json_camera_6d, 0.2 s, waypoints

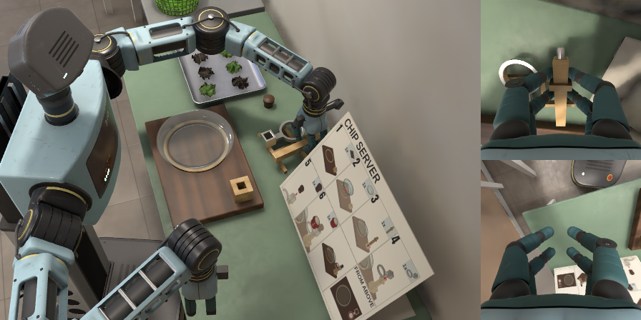R -76 266 1038, -1 58 82, -6 -82 58, 18, tips 19 -17 131, 19 17 131, -19 17 131, -19 -17 131. L 186 -51 1451, 0 59 81, 47 72 -52, 13, tips 19 14 129, 19 -15 130, -19 -15 130, -19 15 129. Base. Camera 1200, 1 -58 -81
{"right": {"position": [-0.076, 0.266, 1.038], "rotation": [-0.998, 0.042, -0.039, -0.056, -0.815, 0.576], "gripper": 0.018, "thumb": [0.019, -0.017, 0.131], "index": [0.019, 0.017, 0.131], "middle": [-0.019, 0.017, 0.131], "ring": [-0.019, -0.017, 0.131]}, "left": {"position": [0.186, -0.051, 1.451], "rotation": [0.884, -0.375, 0.277, 0.467, 0.717, -0.517], "gripper": 0.013, "thumb": [0.019, 0.014, 0.129], "index": [0.019, -0.015, 0.130], "middle": [-0.019, -0.015, 0.130], "ring": [-0.019, 0.015, 0.129]}, "base": [0.000, 0.000, 0.000]}

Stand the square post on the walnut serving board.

{"right": {"position": [-0.076, 0.266, 1.038], "rotation": [-0.998, 0.043, -0.037, -0.056, -0.815, 0.576], "gripper": 0.018, "thumb": [0.019, -0.018, 0.130], "index": [0.019, 0.017, 0.131], "middle": [-0.019, 0.017, 0.131], "ring": [-0.019, -0.016, 0.131]}, "left": {"position": [0.176, -0.070, 1.410], "rotation": [0.944, -0.263, 0.200, 0.328, 0.681, -0.654], "gripper": 0.000, "thumb": [0.019, -0.010, 0.115], "index": [0.019, 0.024, 0.103], "middle": [-0.019, 0.024, 0.102], "ring": [-0.019, -0.023, 0.104]}, "base": [0.000, 0.000, 0.000]}
